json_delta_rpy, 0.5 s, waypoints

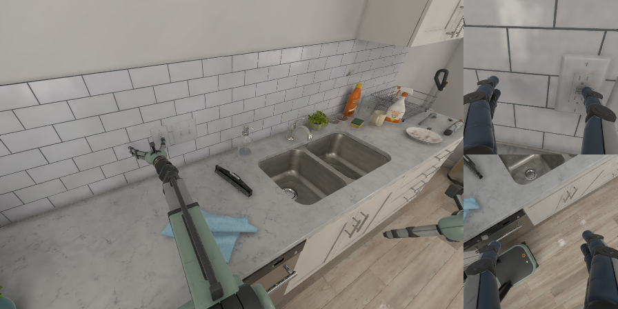R 540 93 1229, 20 38 -90, 88 -48 0, 126, tips 0 -75 146, 12 74 147, -12 74 147. L 61 961 1132, -11 99 0, 99 11 0, 126, tips 0 75 145, 12 -74 147, -12 -74 147. Camera 3 77 1685, 40 69 -61, 87 -50 0

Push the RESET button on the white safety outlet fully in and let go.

{"right": {"position": {"x": 0.0, "y": -0.5, "z": 0.0}, "rotation": {"roll": 0.1, "pitch": 0.0, "yaw": 0.0}}, "left": {"position": {"x": -0.3, "y": -107.4, "z": -0.5}, "rotation": {"roll": 0.1, "pitch": -0.1, "yaw": 0.4}, "thumb": {"thumb_x": 0.0, "thumb_y": -0.1, "thumb_z": 0.1}, "index": {"index_x": 0.0, "index_y": -0.1, "index_z": 0.0}, "middle": {"middle_x": 0.0, "middle_y": -0.1, "middle_z": 0.0}}}
